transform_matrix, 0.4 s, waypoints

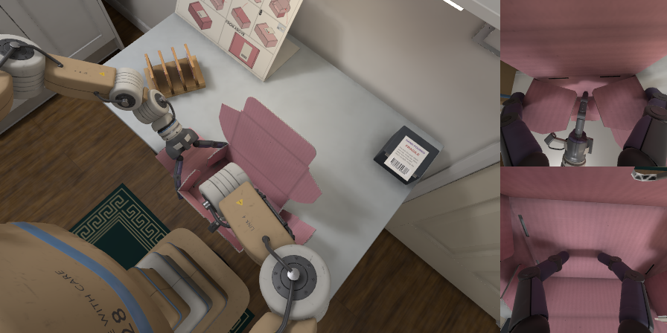R 394 -5 859, 22 1 -98, 0 100 1, 44, tips 0 -31 146, 0 30 147. L 393 123 865, 0 -76 -65, 100 0 0, 126, tips 0 96 131, 0 -96 133. Base. Camera 256 -121 1670, 27 20 -94, 67 -74 4
right matrix: -0.976 0.002 0.217 0.394 0.005 1.000 0.012 -0.005 -0.217 0.013 -0.976 0.859; gripper: 0.044; thumb: 0.000 -0.031 0.146; index: 0.000 0.030 0.147
left matrix: 0.003 1.000 -0.003 0.393 0.655 -0.004 -0.756 0.123 -0.756 0.001 -0.655 0.865; gripper: 0.126; thumb: 0.000 0.096 0.131; index: 0.000 -0.096 0.133
base: 0.000 0.000 0.000

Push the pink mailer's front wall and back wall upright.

right matrix: -0.978 0.000 0.211 0.393 0.008 0.999 0.036 -0.005 -0.211 0.037 -0.977 0.852; gripper: 0.047; thumb: 0.000 -0.034 0.148
left matrix: 0.005 1.000 -0.004 0.393 0.469 -0.006 -0.883 0.115 -0.883 0.002 -0.469 0.890; thumb: 0.000 0.094 0.133; index: 0.000 -0.095 0.133
